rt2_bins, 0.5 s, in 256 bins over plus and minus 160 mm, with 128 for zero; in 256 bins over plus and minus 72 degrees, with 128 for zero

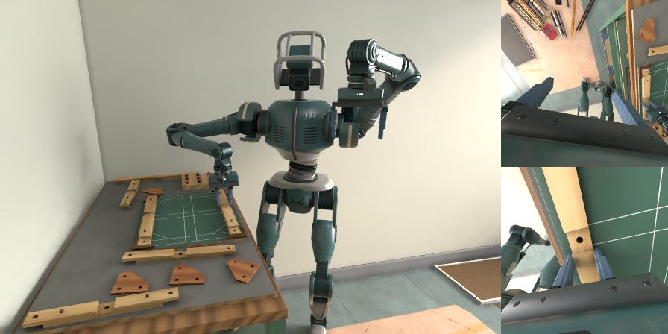R 330 -236 39, 0 1 -100, 50 -87 0, 35. L 511 234 366, 0 0 -100, 0 -100 0, 110. Base. Camera 1428 221 529, -92 -29 -28, -30 95 -1

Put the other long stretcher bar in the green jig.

0 128 130 126 128 128 128 254 128 128 128 128 128 128 0 128 128 128
